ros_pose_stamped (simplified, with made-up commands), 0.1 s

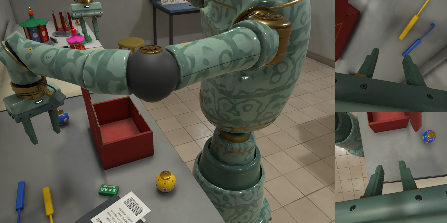R 553 -196 291, -13 37 -92, 92 40 3, 30. L 607 280 198, 3 -4 -100, 73 68 0, 48. Base. Camera 342 813 599, -7 -83 -55, -100 8 0
right_pose: {position: {x: 0.5528, y: -0.1957, z: 0.2905}, orientation: {x: -0.534, y: -0.821, z: -0.123, w: 0.160}}
right_gripper: {position: 0.0300}
left_pose: {position: {x: 0.6065, y: 0.2802, z: 0.1985}, orientation: {x: 0.400, y: 0.916, z: -0.010, w: 0.023}}
left_gripper: {position: 0.0475}
base: {forward: 0.0000, left: 0.0000, turn_left: 0.000}

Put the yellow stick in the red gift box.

right_pose: {position: {x: 0.5564, y: -0.1863, z: 0.2717}, orientation: {x: -0.566, y: -0.796, z: -0.128, w: 0.174}}
left_pose: {position: {x: 0.6176, y: 0.3173, z: 0.1458}, orientation: {x: 0.493, y: 0.870, z: -0.005, w: 0.005}}
